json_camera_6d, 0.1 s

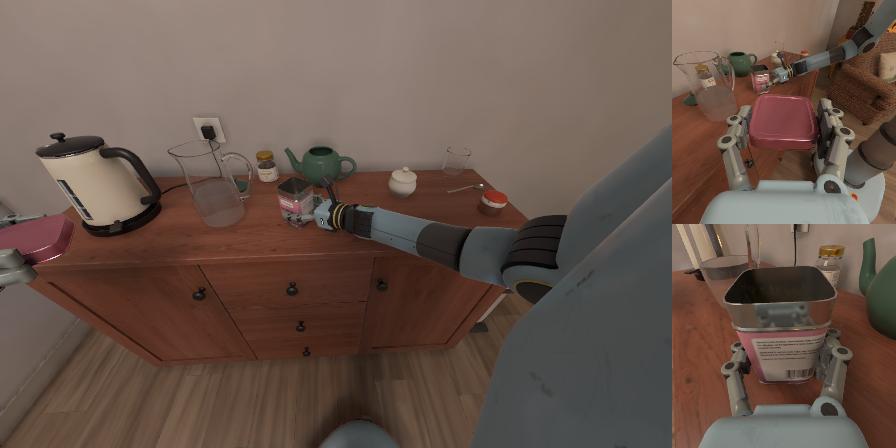R -114 -48 638, -82 -19 54, 55 -55 63, 73. L -384 21 285, 83 -21 52, 54 55 -64, 80. Camera 1221, 0 -76 -66
{"right": {"position": [-0.114, -0.048, 0.638], "rotation": [-0.180, -0.815, -0.551, 0.545, -0.549, 0.634], "gripper": 0.073}, "left": {"position": [-0.384, 0.021, 0.285], "rotation": [0.148, -0.811, -0.566, 0.542, 0.546, -0.639], "gripper": 0.080}}

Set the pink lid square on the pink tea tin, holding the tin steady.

{"right": {"position": [-0.115, -0.048, 0.638], "rotation": [-0.181, -0.815, -0.550, 0.545, -0.549, 0.634], "gripper": 0.062}, "left": {"position": [-0.384, 0.021, 0.285], "rotation": [0.148, -0.811, -0.566, 0.542, 0.545, -0.640], "gripper": 0.069}}
